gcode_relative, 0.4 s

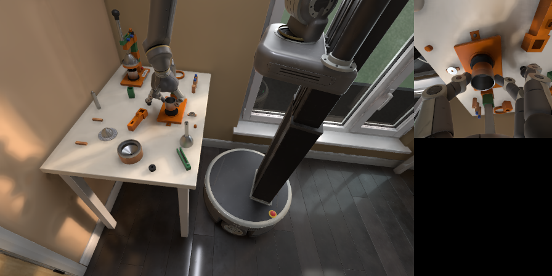R 501 111 849, 3 -25 -97, 100 2 3, 47, tips 0 -36 176, 30 102 174, 0 33 177, -30 94 176. Base. Camera 113 766 1426, 18 -65 -74, -93 -35 8

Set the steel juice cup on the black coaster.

G91 G1 X-2.7 Y0.2 Z-15.8 A0.5 B-0.1 C0.0 S31.9
